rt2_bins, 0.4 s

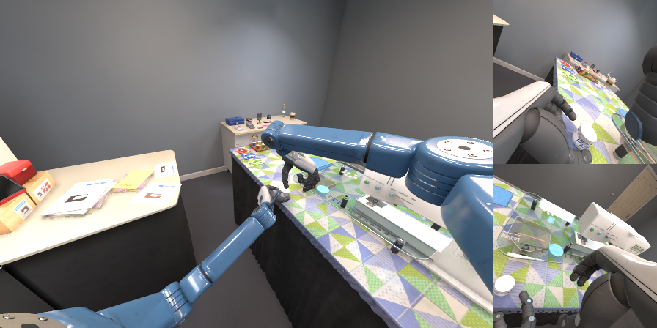R 794 14 189, -1 0 -100, 32 -95 0, 72, tips 22 20 177, 34 113 178, 9 113 178, -14 57 94, -31 55 84. L 898 84 42, 74 -56 -37, -60 -80 -1, 44, tips 22 -21 177, 21 -111 178, 9 -62 106, -14 -57 94, -31 -55 85. Camera 145 31 638, 83 29 -49, 33 -94 0

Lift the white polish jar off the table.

0 137 115 133 128 128 128 120 128 128 128 128 128 128 128 128 128 128 128 128 128 128 128 148 116 109 128 128 128 179 128 129 128 128 127 128 128 128 129 128 128 129 128 128 129
